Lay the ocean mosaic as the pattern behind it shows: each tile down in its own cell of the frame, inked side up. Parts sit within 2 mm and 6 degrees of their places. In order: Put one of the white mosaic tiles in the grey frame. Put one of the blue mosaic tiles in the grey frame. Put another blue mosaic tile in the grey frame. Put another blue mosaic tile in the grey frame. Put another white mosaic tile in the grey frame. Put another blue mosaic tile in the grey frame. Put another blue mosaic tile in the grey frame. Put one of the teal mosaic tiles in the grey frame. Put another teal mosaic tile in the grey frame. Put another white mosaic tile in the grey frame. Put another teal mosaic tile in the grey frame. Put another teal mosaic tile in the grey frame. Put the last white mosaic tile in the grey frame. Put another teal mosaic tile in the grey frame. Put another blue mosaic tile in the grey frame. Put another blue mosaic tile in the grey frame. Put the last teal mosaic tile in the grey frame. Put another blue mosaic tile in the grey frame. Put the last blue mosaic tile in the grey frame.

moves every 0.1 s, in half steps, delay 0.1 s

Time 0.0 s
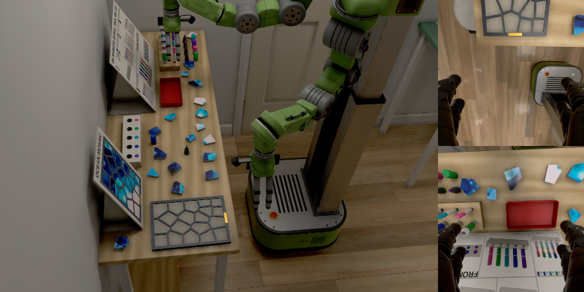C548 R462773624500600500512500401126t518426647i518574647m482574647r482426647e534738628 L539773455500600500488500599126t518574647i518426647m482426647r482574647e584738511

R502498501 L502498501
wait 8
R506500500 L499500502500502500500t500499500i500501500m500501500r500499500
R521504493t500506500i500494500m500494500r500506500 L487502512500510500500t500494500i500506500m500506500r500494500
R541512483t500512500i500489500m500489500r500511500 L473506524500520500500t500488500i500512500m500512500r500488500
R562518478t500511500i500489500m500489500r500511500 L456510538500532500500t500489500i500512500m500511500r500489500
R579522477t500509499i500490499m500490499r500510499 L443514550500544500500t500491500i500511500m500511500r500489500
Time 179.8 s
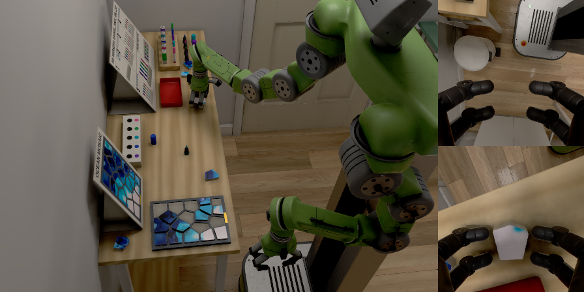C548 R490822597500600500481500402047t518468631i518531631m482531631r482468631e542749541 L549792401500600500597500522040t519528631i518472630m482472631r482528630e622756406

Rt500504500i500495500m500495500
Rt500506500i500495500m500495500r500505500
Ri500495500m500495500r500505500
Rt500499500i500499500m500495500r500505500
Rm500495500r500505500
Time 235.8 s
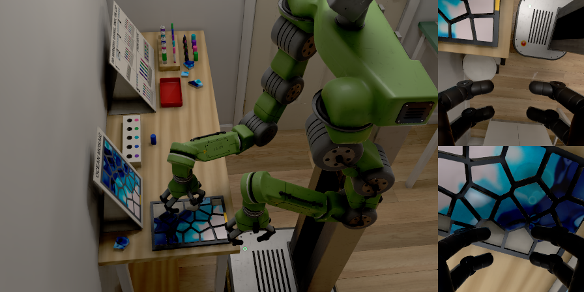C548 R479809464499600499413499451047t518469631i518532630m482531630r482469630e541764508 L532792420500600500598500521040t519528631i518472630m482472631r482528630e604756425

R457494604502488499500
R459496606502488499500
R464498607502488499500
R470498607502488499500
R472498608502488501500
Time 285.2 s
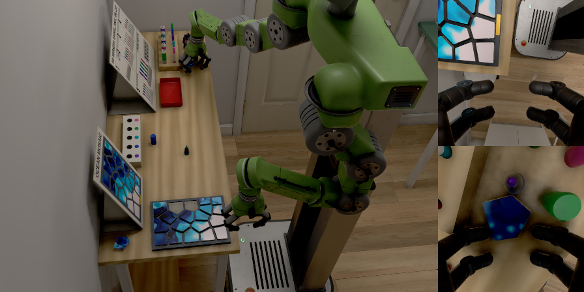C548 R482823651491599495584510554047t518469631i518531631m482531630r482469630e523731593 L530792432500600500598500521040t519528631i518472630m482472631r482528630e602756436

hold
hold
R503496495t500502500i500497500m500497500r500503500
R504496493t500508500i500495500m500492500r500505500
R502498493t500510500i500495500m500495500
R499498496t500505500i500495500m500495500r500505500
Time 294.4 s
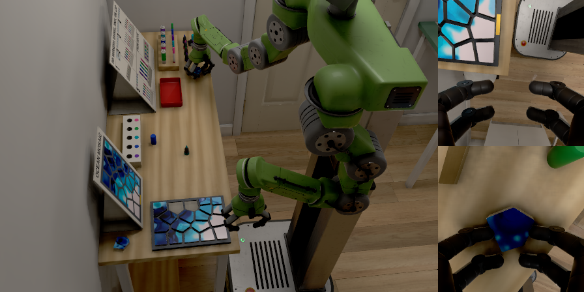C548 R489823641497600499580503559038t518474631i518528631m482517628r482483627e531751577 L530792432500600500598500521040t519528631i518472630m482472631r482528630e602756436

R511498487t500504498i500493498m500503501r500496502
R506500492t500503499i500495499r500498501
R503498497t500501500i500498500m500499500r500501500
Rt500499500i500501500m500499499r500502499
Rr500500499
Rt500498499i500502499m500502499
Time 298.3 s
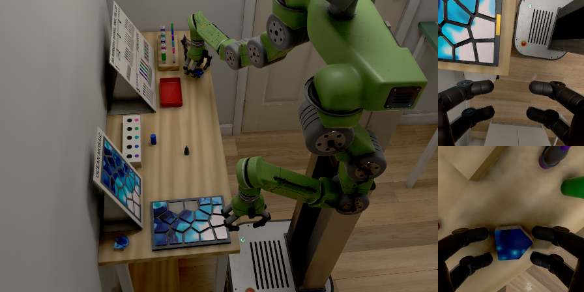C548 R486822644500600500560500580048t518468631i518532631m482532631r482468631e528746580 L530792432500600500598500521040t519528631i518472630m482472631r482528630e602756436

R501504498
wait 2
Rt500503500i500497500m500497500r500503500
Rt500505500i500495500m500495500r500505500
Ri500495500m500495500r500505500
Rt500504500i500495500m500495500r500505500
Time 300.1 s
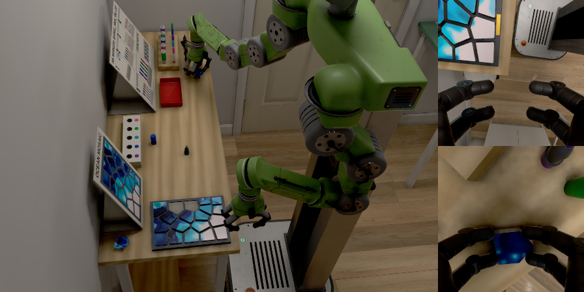C548 R486822644500600500560500580031t518474631i518520631m482525631r482475630e528746580 L530792432500600500598500521040t519528631i518472630m482472631r482528630e602756436

R502500499
hold
R502500499
Rt500506497i500492496m500490496r500508497
Ri500491495m500489496r500509497
Rt500507497r500510497
hold
R502496499
R502490499
R502480499t500506497i500492496m500490496r500508497
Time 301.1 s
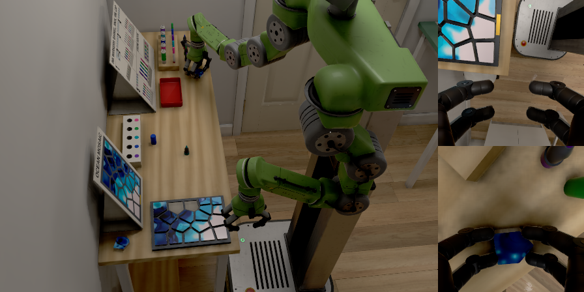C548 R486822644500600500560500580031t518474631i518520631m482525631r482476631e528746581 L530792432500600500598500521040t519528631i518472630m482472631r482528630e602756436

R498462492502506499500t500505498i500494497m500492497r500507498
R493446481502516499500
R483440459500528500500m500491496
R470448431498536501500t500506498i500492497m500490496r500508497
R460462409498538499500t500507497i500492496m500489495r500509496
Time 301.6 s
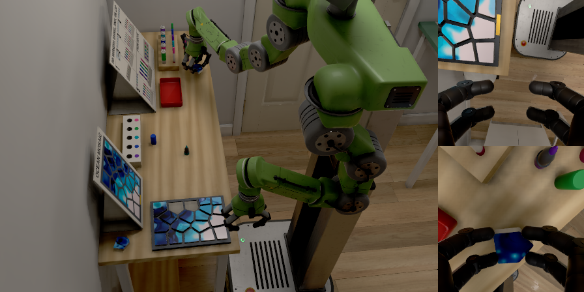C548 R484811639499600501571500571031t518474631i518520630m482525631r482476631e528750574 L530792432500600500598500521040t519528631i518472630m482472631r482528630e602756436

R458478401499540498500i500491496
R459492397500540500500
R461498397498540501500
R465498396498540501500
R467498395498540501500
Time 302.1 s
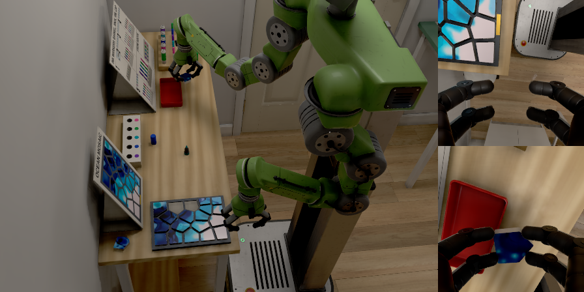C548 R473807613500600501591500541031t518474631i518520630m482525631r482476631e529756559 L530792432500600500598500521040t519528631i518472630m482472631r482528630e602756436

R470500392498538501500
R474500391498538501500
R476500393498538501500
R479498394498538501500
R483498393498540501500
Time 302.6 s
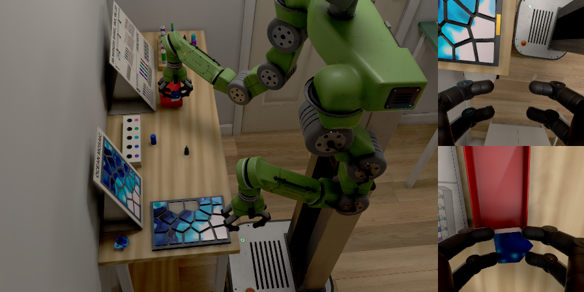C548 R465807585499600501600500507031t518474631i518520630m482525631r482476631e531760547 L530792432500600500598500521040t519528631i518472630m482472631r482528630e602756436

R486500392498540501500
R488500391498538499500
R490498391498538501500
R494500390498540501500
R499500391498540501500
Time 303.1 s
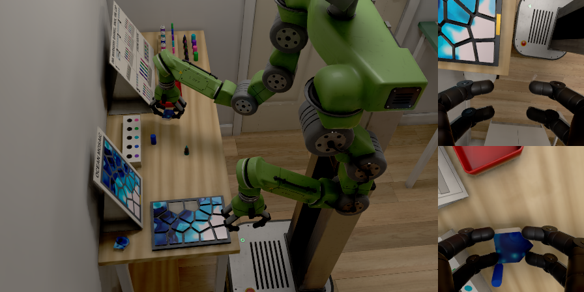C548 R461807556500600501596501471031t518474631i518520630m482525631r482476631e534763537 L530792432500600500598500521040t519528631i518472630m482472631r482528630e602756436

R501498392498538501500
R503498392498538501500
R505500391498540501500
R509500392498540501500
R514500393498540501500
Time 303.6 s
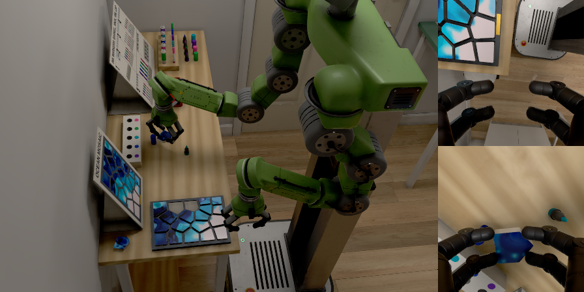C548 R461807527500600501579501439031t518474631i518520630m482525631r482476631e536764530 L530792431500600500598500521040t519528631i518472630m482472631r482528630e602756436

R515498393498538501500
R517498392498538501500i500492497m500488494
R520498394498540501500
R524498395498540501500
R526498394496540501500
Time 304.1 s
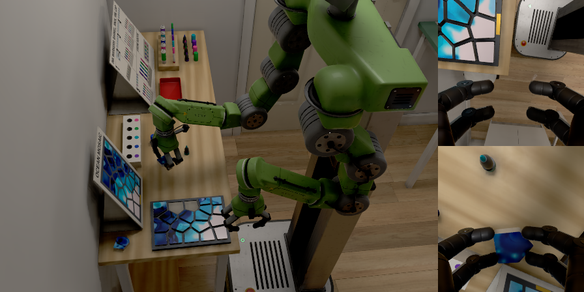C548 R465807499500600502553502415031t518474631i518520630m482525631r482476631e535764523 L530792431500600500598500521040t519528631i518472630m482472631r482528630e602756436

R529498395496538499500
R531498397498538499500
R529498406498536501500
R527498421498532501500
R522500441498524501500
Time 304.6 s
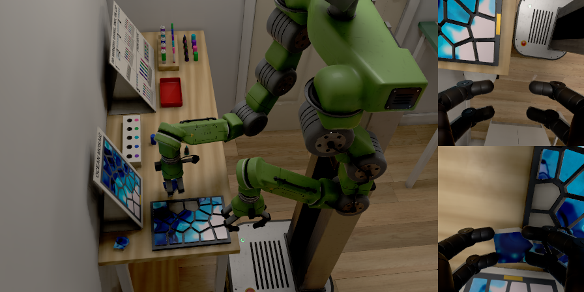C548 R473807472500600501521501402031t518474631i518520630m482525631r482476631e534763514 L530792431500600500598500521040t519528631i518472630m482472631r482528630e602756436

R516498459498516501500
R510498477498510501500
Rt500506497i500494498m500490495r500508497
Rt500505498i500496499m500491496r500507498
hold
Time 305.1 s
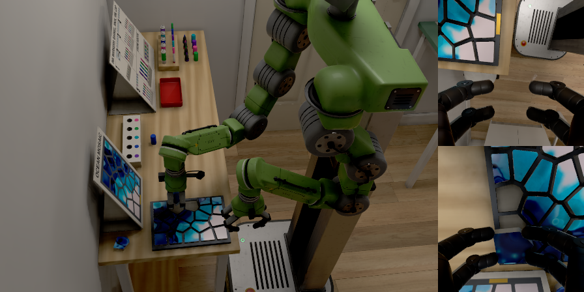C548 R476807464500600501510501400031t518474631i518520630m482525631r482476631e534762512 L530792431500600500598500521040t519528631i518472630m482472631r482528630e602756436

hold
hold
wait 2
R503498503
hold
hold
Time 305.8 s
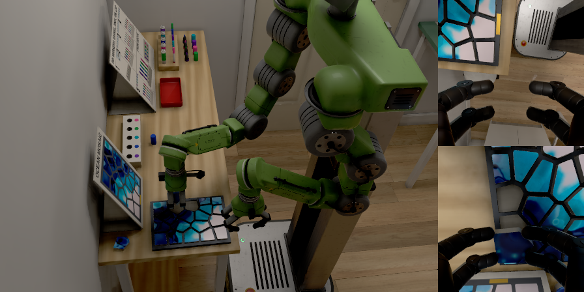C548 R476807465500600500510500401031t518474631i518520630m482525631r482476631e534762512 L530792431500600500598500521040t519528631i518472630m482472631r482528630e602756436

hold
R502512499
R504528499
R504538501
R504540501t500506497i500495499m500490495r500508497
R504536501498502501500t500507497i500494498m500489494r500509496
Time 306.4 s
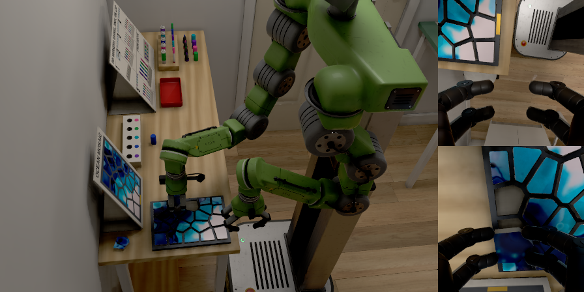C548 R476814464500600501510501401031t518474631i518520631m482525631r482476631e535763513 L530792431500600500598500521040t519528631i518472630m482472631r482528630e602756436

R502526501i500493498m500488494r500510496
R501516502
R501510502t500505497i500495498m500491495r500506497
R501508502
R502506501t500504498i500497499m500493497r500505498
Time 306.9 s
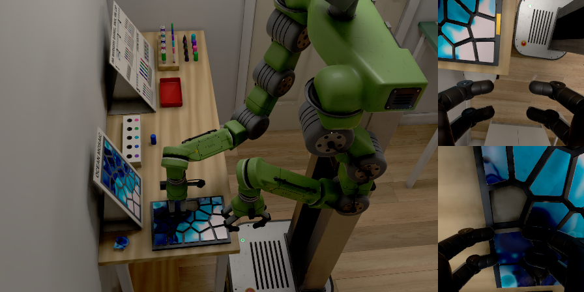C548 R476820464500600500509500400031t518474631i518520631m482525630r482476631e535764513 L530792431500600500598500521040t519528631i518472630m482472631r482528630e602756436

Rt500502500i500499500m500498500r500502500
Rt500500501i500501501m500501501r500500501
Rt500499500i500502500m500502500r500499500
Rt500498499i500503500m500503500r500498500
Rt500497500i500504501m500504501r500497500
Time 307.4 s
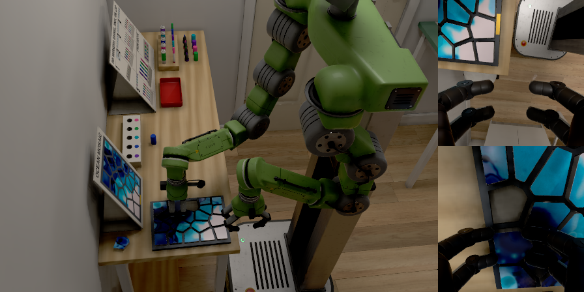C548 R476820464500600500509500400032t518473631i518520630m482526630r482475631e536764513 L530792431500600500598500521040t519528631i518472630m482472631r482528630e602756436

Rt500496500i500506501m500506501r500495500
Ri500507501m500507501
Ri500507502m500507502r500498500
R502496501i500506502m500506502
R502488501i500505502m500505502
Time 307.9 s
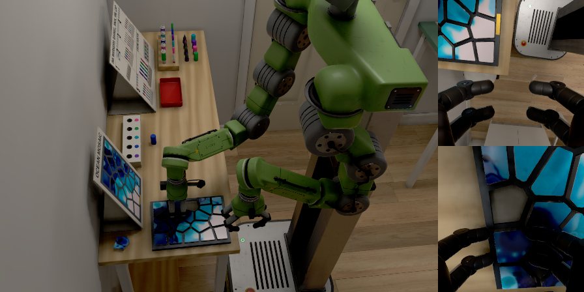C548 R476820464500600499509499400041t518468631i518526630m482530630r482470631e536764513 L530792431500600500598500521040t519528631i518472630m482472631r482528630e602756436

R502478499
R503468503t500501500i500502500m500498500 L501500502500502500500t500503500i500497500m500497500r500503500
R512466515i500501499m500496499e500500500 L492500502500512500500t500504500i500496500m500496500r500504500e494494500
R523470531t500502500i500500499m500496499e517510518 L480502501500524500500e483492498
R536472551e514510513 L467506500500536500500e470496497
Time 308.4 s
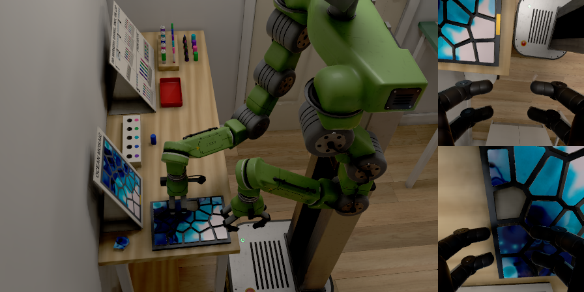C548 R478813466500600500509500400045t518469631i518530631m482532631r482470631e537765515 L528792431500600500599500516046t519531631i518469630m482469631r482531630e600755436

R546472567e520510522 L457508501500546500500e460498496
R553470575m500499500e553516546 L446508500501558502500e451496496
R558472580e561512550 L440508499501566502500
R561472583 L438510500499568502500
R561472583 L438510500499568502500
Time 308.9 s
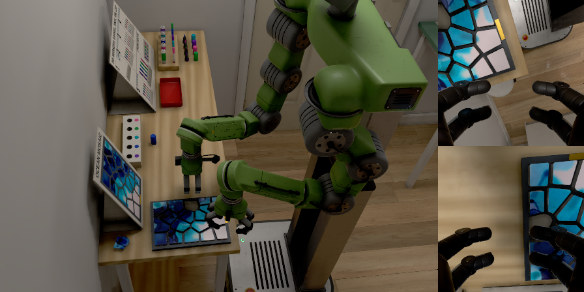C548 R490805484499600499509499400043t518470631i518530631m482530631r482470631e552768528 L515795431501600500594499466048t519532631i518468630m482468631r482532630e586755435

R559472584 L437510498501568502500
R559472584 L435508498501570502500
R561472583 L438510500501570502500
R561472583 L438510500501568502500
R559472584 L437510498501568502500
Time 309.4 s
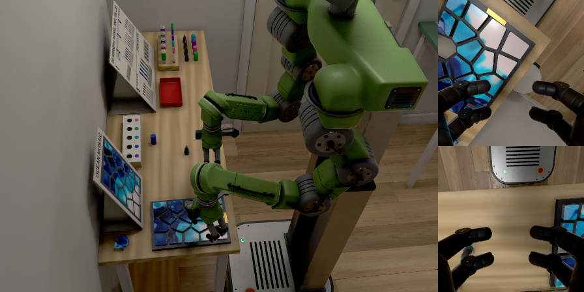C548 R506797506499600499509499400043t518470631i518530631m482530631r482470631e572763539 L498798431501600500556500417048t519532631i518468630m482468631r482532630e570755434

R556472580 L435510498499568502500
R551476569 L437510498499568502500
R542480557 L437510498501568502500
R529486542 L437512498501570502500
R522492529 L435512498501570502500
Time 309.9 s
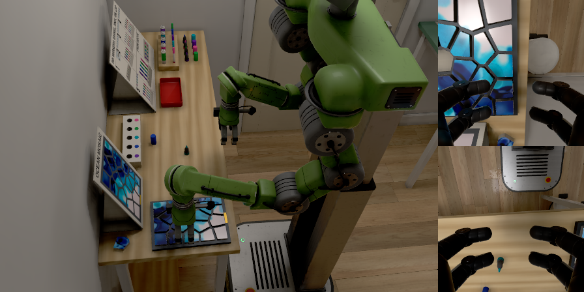C548 R518791524499600499509499400043t518470631i518530631m482530631r482470631e590756538 L481801430501600500496500400048t519532631i518468630m482468631r482532630e554753433

R512496515 L435512498501568502500
L436510500501568502500
Re507466502 L438510500501568502500
L437510498501568502500
Re507468502 L437510498499568502500
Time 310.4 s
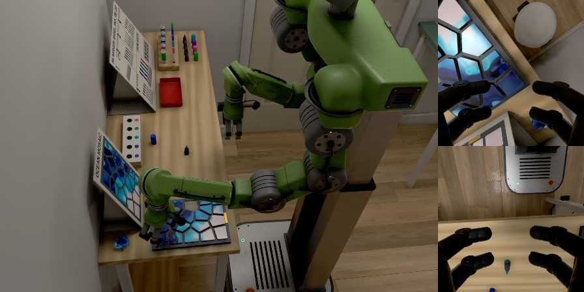C548 R520790526500600500509500400043t518470631i518530631m482530631r482470631e592755537 L463805430501600500438501422048t519532631i518468630m482468631r482532630e538750433

L439510497499568502500
L438510500501570502500
L437510498501570502500
L437512498501568502500
L440510499501566504500
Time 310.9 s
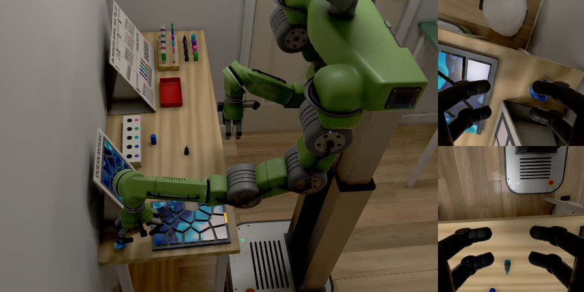C548 R520790527500600500509500400043t518470631i518530631m482530631r482470631e592755537 L446808429501600500403501475048t519532631i518468630m482468631r482532630e521743432

L448508499501558504500
Re507468502 L458506498501548502500
Re507468502 L470504497501534502500
Re507468504 L481502499499522502500
Re506468500 L492502500499512502500
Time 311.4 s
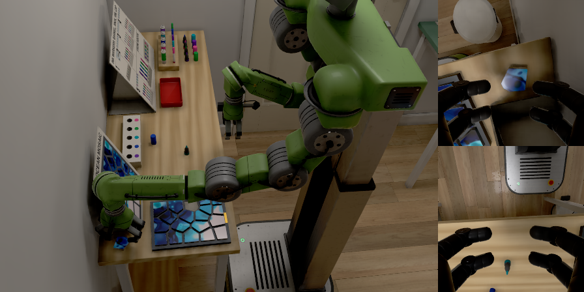C548 R520790527500600500509500400043t518470631i518530631m482530631r482470631e592755537 L434810429501600500402501518048t519532631i518468630m482468631r482532630e510737432

hold
hold
hold
Re507468504
Re507468504
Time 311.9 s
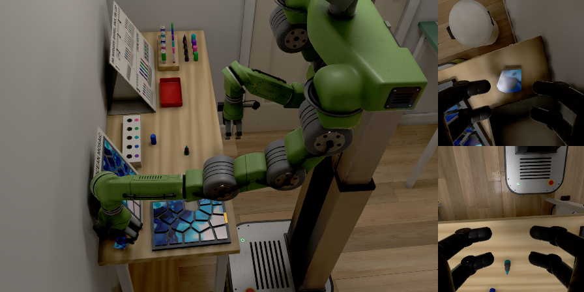C548 R520790527500600500509500400043t518470631i518530631m482530631r482470631e592755537 L433810429500600500402500522048t519532631i518468630m482468631r482532630e510737432

Re507468504 L502498501
Re507468504
Re507468504
Re507468504
Re507468504
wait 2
L502512499
L501526498
L501538498
L501540498
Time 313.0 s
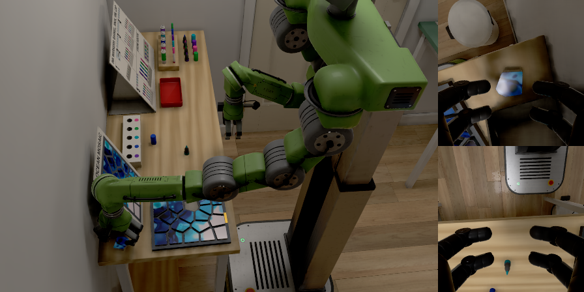C548 R520790527500600500509500400043t518470631i518530631m482530631r482470631e592755537 L433815429500600500402500522048t519532631i518468630m482468631r482532630e509737432

L502538499
L502528499
L502518499
L502512501
hold
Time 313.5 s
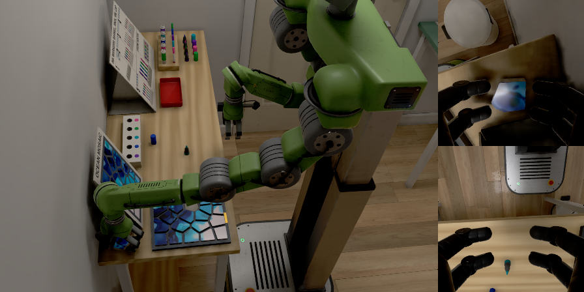C548 R520790527500600500509500400043t518470631i518530631m482530631r482470631e592755537 L433822429500600500402500522048t519532631i518468630m482468631r482532630e507738432

L502500499
hold
Lt500498500i500503500m500503500r500497500
Lt500496500i500505500m500505500r500495500
Lm500505500
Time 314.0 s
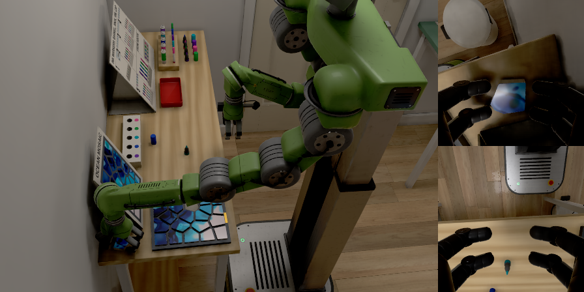C548 R520790527500600500509500400043t518470631i518530631m482530631r482470631e592755537 L433823429500600500402500522043t519530631i518471630m482470631r482529630e508738432

Lt500495500i500505500m500505500r500495500
Lt500495500i500505500m500505500r500495500
Li500505500m500505500r500495500
Lt500497500i500505500m500499500r500501500
Lt500503499i500505500r500501500
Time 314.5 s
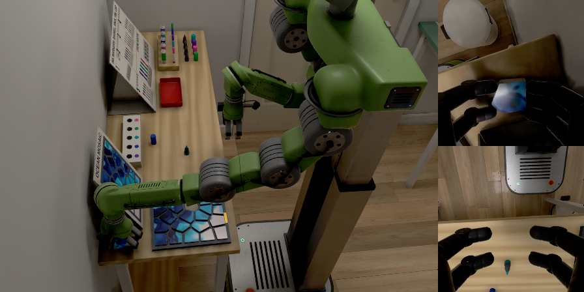C548 R520790527500600500509500400043t518470631i518530631m482530631r482470631e592755537 L433822429500600500402500522031t519524631i518477630m482474631r482525631e508738432

Lt500501499i500501500m500502499r500498499
Lt500498498i500503498m500507498r500493498
Li500504498m500507498
hold
Li500505498m500507498r500493498
Lt500497499i500506497m500508497r500492497
L502496501
L502492501502500499500
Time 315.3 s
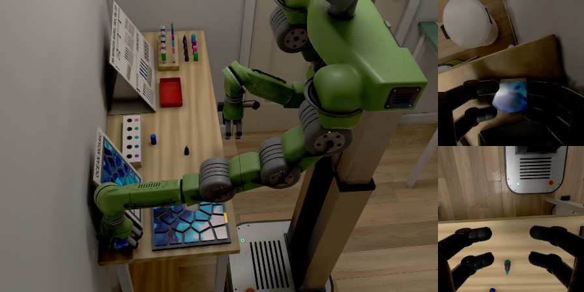C548 R520790527500600500509500400043t518470631i518530631m482530631r482470631e592755537 L433822429500600500402500522030t519524630i518479630m482475630r482525630e508738432

L502484499
L504476499
L514470496
L528468495
L551468489
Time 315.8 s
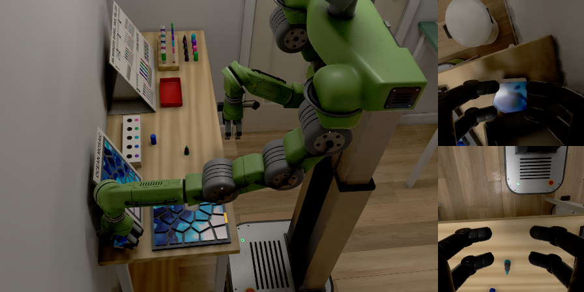C548 R520790527500600500509500400043t518470631i518530631m482530631r482470631e592755537 L436816428500600500402500522030t519524630i518479630m482475630r482525630e512740431

L575472487i500507497m500509496r500490496
L596478489499504498500t500496499i500508497m500510496r500489496
L606482495499510498500
L610488509499530498500
L607490524499554498500i500508496
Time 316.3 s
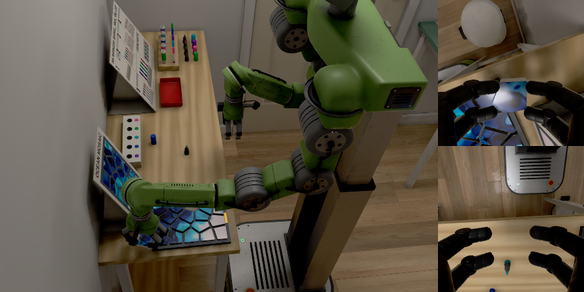C548 R520790526500600500509500400043t518470631i518530631m482530631r482470631e592755537 L460811427499600500405499531029t519524630i518479630m482475630r482525631e537749432

L600492542499566498500
L592492559499568498500
L577492575499568498500
L564492587499570498500
L550494597501570498500
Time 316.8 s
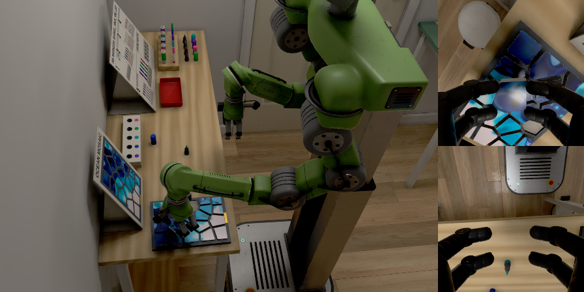C548 R521790527500600500509500400043t518470631i518530631m482530631r482470631e592755537 L482808443499600500440500580029t519524630i518479630m482475630r482525631e559749435

L538494600501568498500
L526494590501558498500
L516496576501548498500
L508498556502536499500
L506498538502524499500
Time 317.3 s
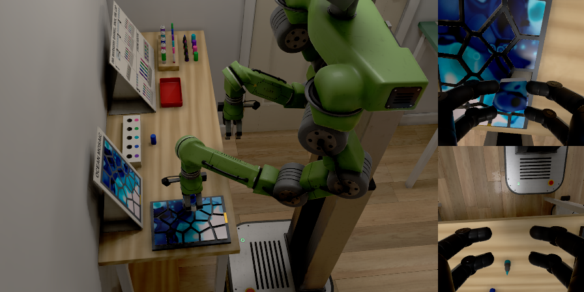C548 R520790527500600500509500400043t518470631i518530631m482530631r482470631e592755537 L488807464500600500485500599029t519524630i518479630m482476630r482525631e560748437

L503498520502512499500i500507497m500509497r500490496
Lt500498499i500505498m500507498r500491497
Lr500491496
Lm500507497
L502502499
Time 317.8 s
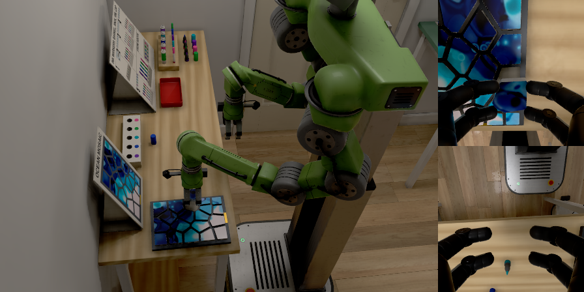C548 R520790527500600500509500400043t518470631i518530631m482530631r482470631e592755537 L488807467500600500490500599030t519524630i518479630m482475631r482525631e559748438

L501514498500502500500
L501528496500504500500
L501538496
L501542498500502500500
L501536498t500497499m500508497
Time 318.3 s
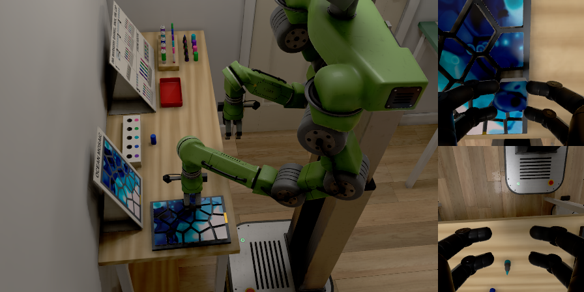C548 R520790527500600500509500400043t518470631i518530631m482530631r482470631e592755537 L488814466501600500492500600030t519524630i518479630m482476630r482525631e559750438

L501528498i500507497m500509497r500490496
L502518499i500506498m500508497r500491496
L502512499i500505498m500507497
L500508500
L500506500t500498499i500504498m500505498r500493497
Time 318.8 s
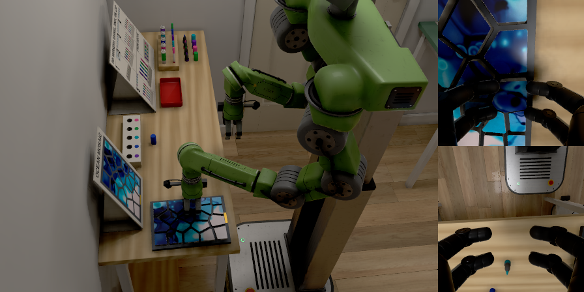C548 R520790527500600500509500400043t518470631i518530631m482530631r482470631e592755537 L488819466500600500492500600029t519524630i518479631m482475631r482525630e559752438

Lt500499500i500501500m500502500r500498500
Lt500501500i500499500m500499500r500501500
Lt500502500r500502500
Lt500503500i500498500m500498500r500503500
Lt500503500i500497500m500497500r500504500
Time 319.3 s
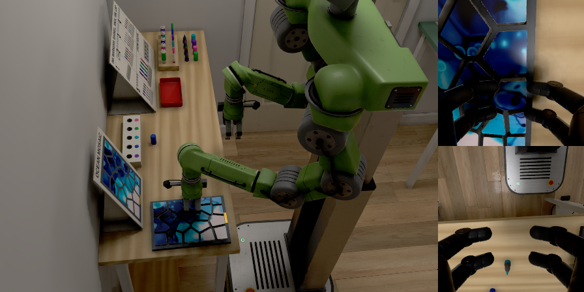C548 R520790527500600500509500400043t518470631i518530631m482530631r482470631e592755537 L488820466500600500492500600032t519526630i518478630m482475630r482526630e559752438

Li500496501m500496501r500504501
Li500495501m500496501
Lt500501500m500496501r500501501
Li500496501m500496501r500499500
Li500496501
L501496498m500497501
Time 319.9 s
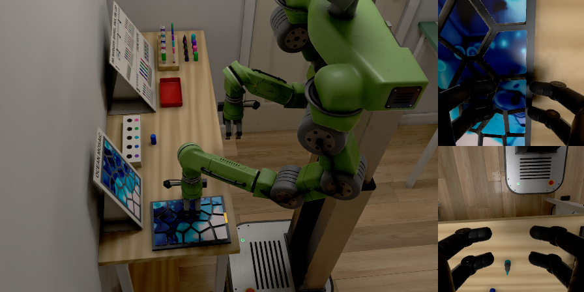C548 R521790527500600500509500400043t518470631i518530631m482530631r482470631e592755537 L488820466500600500492500600038t519529630i518475630m482471630r482529631e559752438

L501488498
L502476499m500499500
L500468500500498500500t500502501i500496500m500499500r500503500
L497468497500484500500t500503501r500504500
L496474493500466500500t500503500
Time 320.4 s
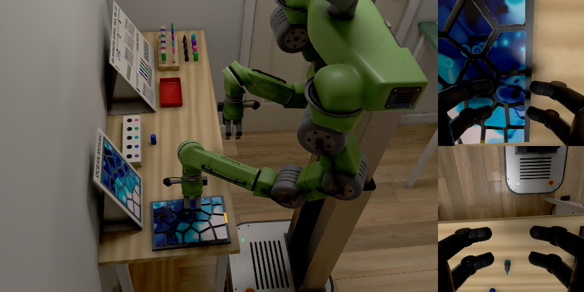C548 R520790527500600500509500400043t518470631i518530631m482530631r482470631e592755537 L488815466500600500490500600044t519530631i518470631m482469631r482530631e560750438

L493476489500454500500
L490474484500446500500
L487472483500442500500
L487474481499440498500
L485474483499442498500e488490501
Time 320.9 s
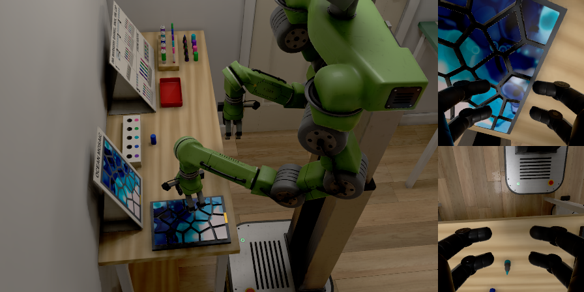C548 R520790527500600500509500400043t518470631i518530631m482530631r482470631e592755537 L486808462500600501447499585048t519532630i518468631m482468631r482532631e558750437

L485474481498444501500
L488478485498450501500
L493482487500458500500
L493486489500470500500
L496492493500482500500
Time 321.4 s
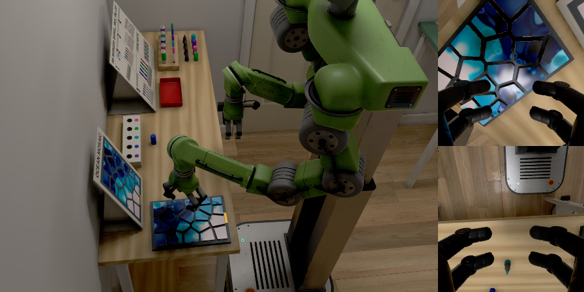C548 R520790527500600500509500400043t518470631i518530631m482530631r482470631e592755537 L482802458500600500415500553048t519532630i518468631m482468631r482532631e556748438

L499496496500492500500
hold
hold
hold
L512490497t500503506i500494508m500494508r500506508
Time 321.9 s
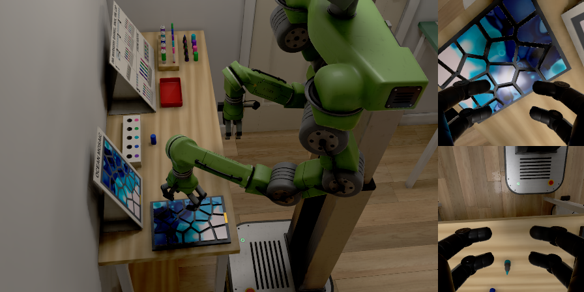C548 R520790527500600500509500400043t518470631i518530631m482530631r482470631e592755537 L482801458500600500412500548048t519532630i518468631m482468631r482532631e556748438

L525480493t500508512i500488515m500488515r500512515
L539470490t500512514i500491512m500491512r500508512
L548462487i500493507m500493507r500506507
L558454485
L566448483t500502501
